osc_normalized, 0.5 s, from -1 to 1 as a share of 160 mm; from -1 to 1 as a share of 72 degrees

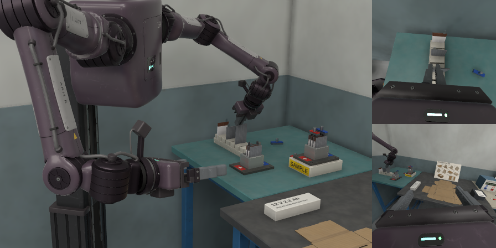R 342 -374 351, 61 78 -14, 79 -58 21, 110. L 287 669 134, -41 47 -78, 76 65 0, 7. Base. Camera 532 -1297 732, -22 93 -29, 97 23 1

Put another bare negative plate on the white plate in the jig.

[-0.003, -0.001, 0.001, 0.000, 0.000, 0.000, -1.00, 0.069, -0.175, 0.193, -0.002, -0.003, -0.554, 1.00, 0.000, 0.000, 0.000]
